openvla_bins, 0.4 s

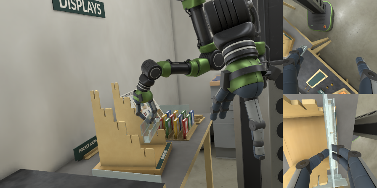R 36 120 1173, 25 95 16, 93 -20 -30, 0, tips 0 -8 144, 12 7 146, -12 7 146. L 195 74 525, 5 91 41, 23 38 -89, 126, tips 0 75 145, 12 -74 147, -12 -74 147. Base. Camera 504, -11 -98 -16

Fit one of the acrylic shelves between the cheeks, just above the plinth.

130 145 128 128 128 129 0 128 128 128 128 128 128 128 128 128 128 128 128 128 128 128 255 128 128 128 128 128 128 128 128 128 128 128 128
